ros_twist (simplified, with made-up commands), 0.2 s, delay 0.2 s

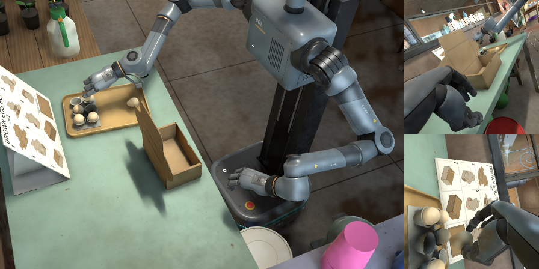R 706 -311 901, 54 -49 -68, 83 45 33, 14, tips 16 25 124, 25 67 125, 6 45 63, -14 43 56. L 408 315 891, 6 -38 -92, -62 71 -33, 31, tips 17 -23 124, 26 -71 125, 6 -70 124, -15 -71 121. Base. Camera 962 914 2080, -35 -54 -76, -87 49 4

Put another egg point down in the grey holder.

right_twist: {linear: {x: 0.001, y: -0.002, z: -0.100}, angular: {x: 0.00, y: 0.00, z: 0.00}}
right_gripper: {position: 0.000}
right_thumb: {thumb_x: 0.006, thumb_y: 0.000, thumb_z: 0.001}
right_index: {index_x: 0.000, index_y: 0.000, index_z: 0.000}
right_middle: {middle_x: 0.000, middle_y: 0.000, middle_z: 0.000}
right_ring: {ring_x: 0.000, ring_y: 0.000, ring_z: 0.000}
left_twist: {linear: {x: 0.000, y: 0.000, z: 0.000}, angular: {x: 0.00, y: 0.00, z: 0.00}}
left_gripper: {position: 0.031}
left_thumb: {thumb_x: 0.000, thumb_y: 0.000, thumb_z: 0.000}
left_index: {index_x: 0.000, index_y: 0.000, index_z: 0.000}
left_middle: {middle_x: 0.000, middle_y: 0.000, middle_z: 0.000}
left_ring: {ring_x: 0.000, ring_y: 0.000, ring_z: 0.000}
cmd_vel: {linear: {x: 0.000, y: 0.000}, angular: {z: 0.00}}
